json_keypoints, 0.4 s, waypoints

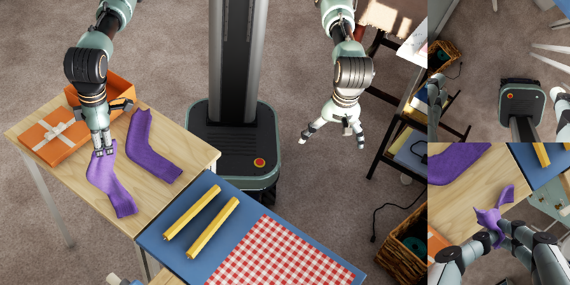R 645 -325 205, 13 0 -99, 93 35 12, 0, tips 0 -8 146, 12 5 147, -12 5 147. L 544 238 142, 0 0 -100, 0 -100 0, 126, tips 0 75 145, 12 -74 147, -12 -74 147. Base. Camera 1325 -50 1078, -63 -1 -78, -3 100 1
{"right": {"points": [629.0, -324.4, 324.3, 635.5, -328.0, 204.1, 654.1, -321.0, 206.5], "thumb": [0.0, -7.7, 145.5], "index": [11.5, 5.3, 146.7], "middle": [-11.5, 5.2, 146.7]}, "left": {"points": [544.7, 237.7, 262.3, 544.5, 164.8, 142.2, 544.4, 310.9, 142.4], "thumb": [0.0, 75.1, 145.4], "index": [11.5, -74.1, 146.5], "middle": [-11.5, -74.1, 146.5]}, "base": [0.0, 0.0, 0.000]}

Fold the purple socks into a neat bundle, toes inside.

{"right": {"points": [636.0, -322.1, 352.0, 644.4, -325.5, 231.9, 662.9, -318.3, 234.7], "thumb": [0.0, 17.9, 130.5], "index": [11.5, -14.7, 136.2], "middle": [-11.5, -14.0, 136.4]}, "left": {"points": [543.9, 237.3, 262.2, 543.8, 164.4, 142.1, 543.7, 310.5, 142.2]}, "base": [0.0, 0.1, 0.000]}
